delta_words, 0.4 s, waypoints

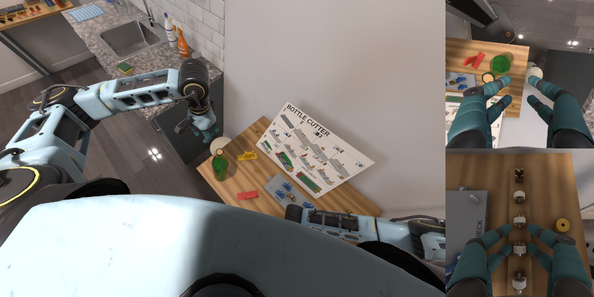R 332 769 -69, 35 85 -39, -75 0 -66, 24, tips 19 -20 131, 19 20 131, -19 20 131, -19 -21 131. L -64 450 284, 0 100 1, -73 -1 68, 26, tips 18 21 131, 19 -21 131, -19 -21 131, -19 20 131. Base. Camera 804, 0 89 45, 100 0 0

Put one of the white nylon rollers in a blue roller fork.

R close 15t500508500i500492500m500496500r500503500 L right 0t500500500i500500500m500499500r500500500 B500500500
